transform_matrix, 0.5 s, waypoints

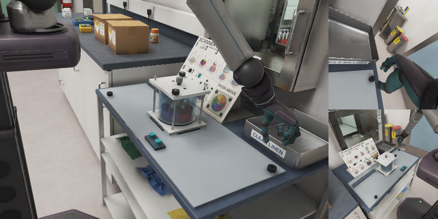R 652 -339 901, 4 -2 -100, 86 -51 4, 36, tips 14 21 124, 23 72 125, 6 72 125, -10 40 66, -21 40 59. Base. Camera 48 -814 1317, 39 81 -44, 91 -41 6
matrix: 0.512 0.858 0.039 0.652 0.859 -0.512 -0.020 -0.339 0.003 0.043 -0.999 0.901; gripper: 0.036; thumb: 0.014 0.021 0.124; index: 0.023 0.072 0.125; middle: 0.006 0.072 0.125; ring: -0.010 0.040 0.066; little: -0.021 0.040 0.059
base: 0.000 0.000 0.000

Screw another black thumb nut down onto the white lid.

matrix: 0.407 0.912 0.050 0.654 0.914 -0.406 -0.015 -0.350 0.006 0.052 -0.999 0.834; gripper: 0.037
